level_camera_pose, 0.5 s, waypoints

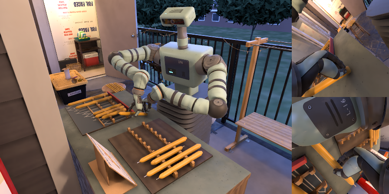R -106 538 908, -66 74 14, 42 52 -74, 15, tips 11 25 104, 17 52 105, 3 53 106. L -27 578 991, -14 99 3, 67 12 -73, 2, tips 14 -33 103, 18 -44 104, 4 -51 105. Base. Camera 1468, -2 44 90, 100 4 0
R473634477434574514542552426015t500500500i500500500m500500500 L493644498486599503567512427002t500500500i500500500m500500500 B500500500

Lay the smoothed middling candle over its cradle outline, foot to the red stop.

R471634480450586491560527424001t503519493i500486495m500494497 L490643502507598483576484437004t499503501i500495501m500502500 B500499500
